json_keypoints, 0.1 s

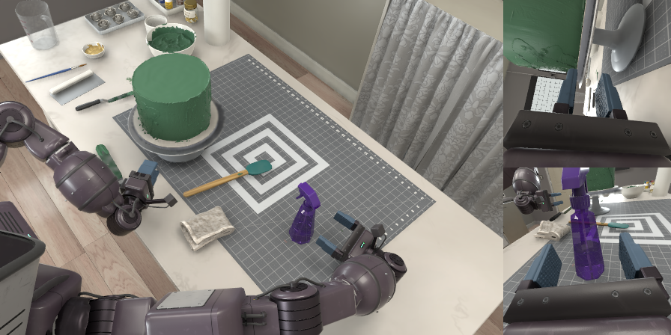R 613 -671 103, 42 90 12, 90 -43 7, 80. L 684 -156 112, 100 -5 0, 0 1 -100, 28. Camera -8 -538 1074, 62 9 -78, 20 -98 5
{"right": {"points": [562.9, -779.1, 88.1, 567.9, -649.7, 99.3, 658.1, -692.4, 106.0]}, "left": {"points": [564.1, -150.0, 112.4, 684.0, -155.9, 88.5, 683.9, -156.1, 136.4]}}

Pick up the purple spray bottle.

{"right": {"points": [559.6, -782.0, 70.2, 562.6, -652.0, 70.4, 654.0, -692.6, 71.8]}, "left": {"points": [564.3, -150.4, 111.9, 684.2, -156.3, 88.0, 684.1, -156.6, 135.9]}}
